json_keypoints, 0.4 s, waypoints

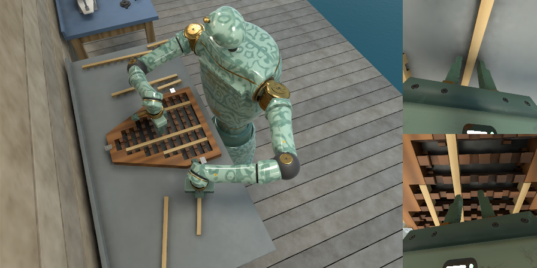R 473 -52 70, 0 1 -100, -14 -99 -1, 32. L 524 284 21, 0 0 -100, -74 67 0, 32. Base. Camera 757 544 1080, -35 -38 -86, -75 66 1
{"right": {"points": [473.1, -52.7, 190.4, 476.8, -26.1, 70.6, 469.4, -77.7, 70.3]}, "left": {"points": [524.0, 283.6, 140.9, 504.8, 301.1, 20.9, 543.5, 266.3, 20.9]}, "base": [0.0, 0.0, 0.000]}

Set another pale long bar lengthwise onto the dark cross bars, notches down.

{"right": {"points": [472.7, -53.4, 190.9, 476.3, -26.8, 71.1, 468.9, -78.5, 70.8]}, "left": {"points": [524.3, 284.4, 140.5, 516.7, 290.6, 20.5, 531.6, 277.2, 20.5]}}
